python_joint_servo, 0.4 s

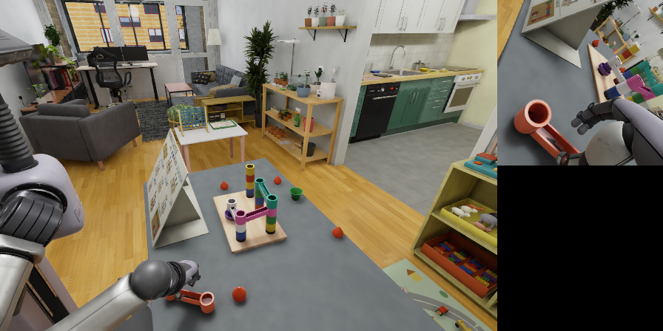R joints 131 118 54 125 -84 -70 -35, 345 -312 63, 0 0 -100, 71 70 0, 33, tips 12 16 104, 20 62 105, 6 63 105, -9 34 55. Torso joints 723. Base. Camera 316 -720 636, 40 77 -49, 89 -46 0
arm.servo_j([2.285, 2.058, 0.938, 2.176, -1.458, -1.226, -0.610])
arm.gripper.move(0.033)
arm.move_thumb(0.012, 0.016, 0.104)
arm.move_index(0.020, 0.062, 0.105)
arm.move_middle(0.006, 0.063, 0.105)
arm.move_ring(-0.009, 0.034, 0.055)
torso.move(0.723)
base.move(0.000, 0.000, 0.000)

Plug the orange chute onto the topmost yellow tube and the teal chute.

arm.servo_j([2.259, 2.051, 0.856, 2.151, -1.495, -1.141, -0.647])
arm.gripper.move(0.022)
arm.move_thumb(0.012, 0.023, 0.104)
arm.move_index(0.020, 0.057, 0.105)
arm.move_middle(0.006, 0.057, 0.105)
